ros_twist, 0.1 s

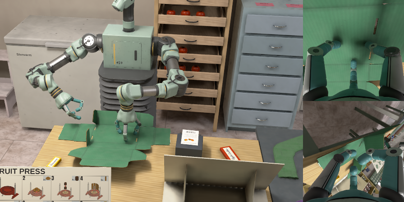R 466 -197 841, 25 70 -66, 24 62 75, 10, tips 0 0 146, 17 9 108, -16 10 108. L 552 66 816, 0 -1 -100, -50 87 -1, 64, tips 0 40 146, 38 -22 145, -32 -18 145. Base. Camera 2087 316 1938, -85 -7 -51, -10 100 2

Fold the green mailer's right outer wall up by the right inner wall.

right_twist: {linear: {x: -0.036, y: -0.096, z: -0.069}, angular: {x: 0.00, y: -0.03, z: -0.45}}
right_gripper: {position: 0.010}
right_thumb: {thumb_x: 0.000, thumb_y: 0.000, thumb_z: 0.000}
right_index: {index_x: 0.000, index_y: 0.000, index_z: 0.000}
right_middle: {middle_x: 0.000, middle_y: 0.000, middle_z: 0.000}
left_twist: {linear: {x: -0.001, y: 0.003, z: 0.000}, angular: {x: 0.00, y: 0.00, z: 0.00}}
left_gripper: {position: 0.042}
left_thumb: {thumb_x: 0.000, thumb_y: 0.015, thumb_z: 0.005}
left_index: {index_x: 0.011, index_y: -0.002, index_z: 0.008}
left_middle: {middle_x: -0.016, middle_y: -0.009, middle_z: 0.008}
cmd_vel: {linear: {x: 0.000, y: 0.000}, angular: {z: 0.00}}
